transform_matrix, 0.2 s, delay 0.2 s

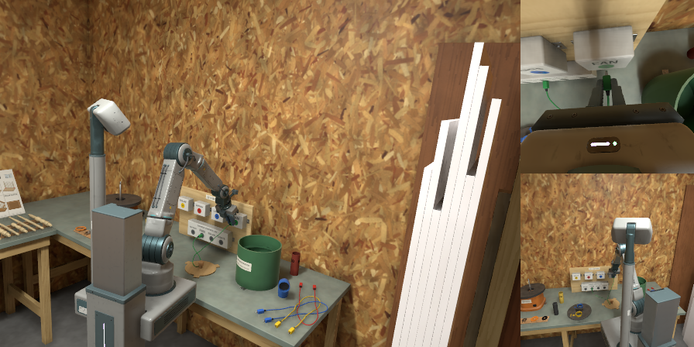R 617 -60 214, 49 -10 -86, -21 -98 -1, 14. Base. Camera -1053 -821 892, 91 34 -22, 37 -93 8
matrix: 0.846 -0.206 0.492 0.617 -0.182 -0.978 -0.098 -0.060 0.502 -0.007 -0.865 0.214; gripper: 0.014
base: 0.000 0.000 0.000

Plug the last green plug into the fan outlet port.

matrix: 0.843 -0.206 0.497 0.643 -0.180 -0.978 -0.102 -0.065 0.507 -0.003 -0.862 0.213; gripper: 0.000
